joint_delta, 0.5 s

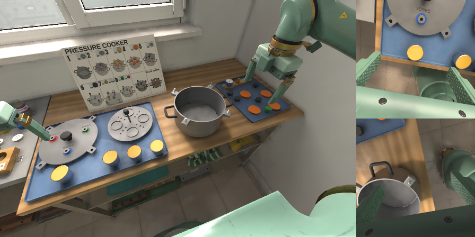R joints 87 77 -63 113 -135 132 77, 419 -397 1030, 0 0 -100, -100 -1 0, 110. L joints 116 61 -107 107 129 -102 76, 479 319 985, 2 -2 -100, 0 -100 2, 110. Torso joints 290. Base. Head -19 50. Camera 158 -22 1320, 60 -21 -77, -33 -94 0

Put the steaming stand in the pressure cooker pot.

R502498501504499504503500 L499504500500499500497500 B520380370
